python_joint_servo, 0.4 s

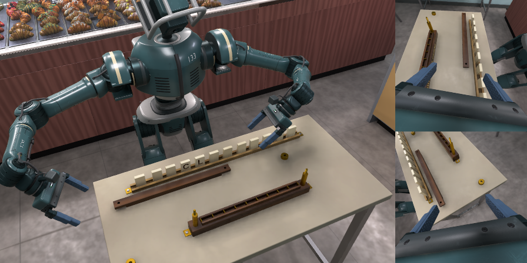R joints 67 77 -56 75 -59 87 -72, 473 -441 1036, 22 61 -76, 94 -34 0, 110. L joints 57 63 -48 107 -62 78 -64, 422 184 1034, -5 -73 -68, -98 17 -12, 110. Torso joints 398. Base. Camera 1137 -306 1834, -69 26 -67, 37 93 -3
right.servo_j([1.161, 1.342, -0.978, 1.309, -1.035, 1.525, -1.257])
right.gripper.move(0.110)
left.servo_j([1.001, 1.093, -0.846, 1.862, -1.081, 1.354, -1.125])
left.gripper.move(0.110)
torso.move(0.398)
base.move(0.000, 0.000, 0.000)

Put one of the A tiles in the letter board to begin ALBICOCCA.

right.servo_j([1.159, 1.342, -0.979, 1.309, -1.036, 1.523, -1.258])
left.servo_j([0.955, 1.389, -0.959, 2.016, -1.108, 1.273, -1.142])
torso.move(0.399)
